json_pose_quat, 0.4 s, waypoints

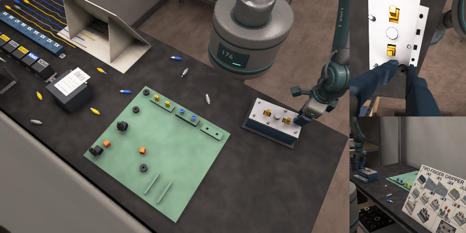R 375 344 86, -14 0 -99, -99 6 14, 24. Base. Camera 948 196 810, -41 -27 -87, -53 85 -1
{"arm": {"position": [0.375, 0.344, 0.086], "rotation": [0.050, 0.683, -0.727, -0.048], "gripper": 0.024}, "base": [0.000, 0.000, 0.000]}

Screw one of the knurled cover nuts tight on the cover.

{"arm": {"position": [0.379, 0.355, 0.086], "rotation": [0.019, 0.285, -0.956, -0.067], "gripper": 0.000}}
